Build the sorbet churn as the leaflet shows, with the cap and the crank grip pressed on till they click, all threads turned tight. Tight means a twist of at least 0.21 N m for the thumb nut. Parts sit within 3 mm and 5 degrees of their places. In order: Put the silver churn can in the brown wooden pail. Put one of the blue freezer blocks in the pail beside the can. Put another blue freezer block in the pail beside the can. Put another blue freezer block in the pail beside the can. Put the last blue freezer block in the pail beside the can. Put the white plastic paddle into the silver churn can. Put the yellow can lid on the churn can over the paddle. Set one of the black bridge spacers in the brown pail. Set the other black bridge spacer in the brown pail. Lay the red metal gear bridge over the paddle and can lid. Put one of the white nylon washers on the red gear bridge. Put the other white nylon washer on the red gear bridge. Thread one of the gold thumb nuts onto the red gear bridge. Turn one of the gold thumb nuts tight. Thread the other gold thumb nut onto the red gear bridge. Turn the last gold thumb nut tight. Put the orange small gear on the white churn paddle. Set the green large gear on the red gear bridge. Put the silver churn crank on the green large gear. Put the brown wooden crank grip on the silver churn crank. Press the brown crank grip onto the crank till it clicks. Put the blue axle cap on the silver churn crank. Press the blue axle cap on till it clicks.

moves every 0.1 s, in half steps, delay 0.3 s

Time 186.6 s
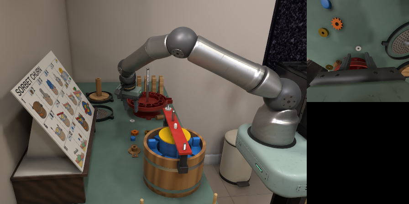C525 R476648532508598518407501538042e522547458

hold
hold
hold
Re510484515
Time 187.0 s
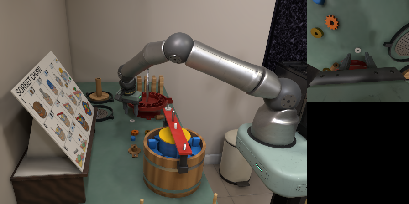C525 R476652533508598519407500538042e520552458

Re519472535
Re520470542
R500500500e520472542
Re520476542
Re523480542
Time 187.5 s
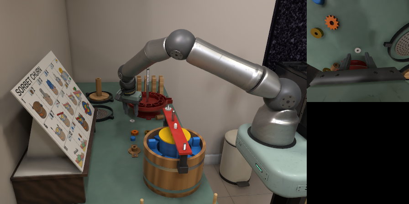C525 R476652533508598519407500538042e522549462

Re523484542
Re519488535
hold
hold
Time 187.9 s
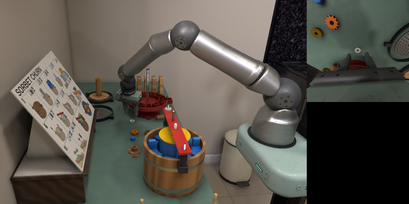C525 R476652533508598520407500538042e527544472

hold
R500514503
R503528506
R503538508
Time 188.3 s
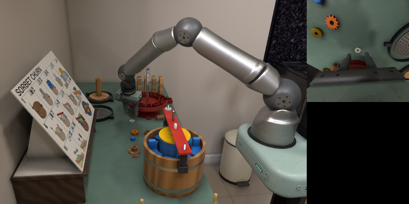C525 R476652533508598519407500538042e529542476

R501538507
R501532504
R501522504
R503510503
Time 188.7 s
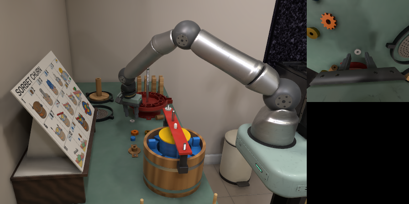C525 R477658534508598519407500538042e528545477

hold
R500500500
R500500500500500500460
R500500500500500500460
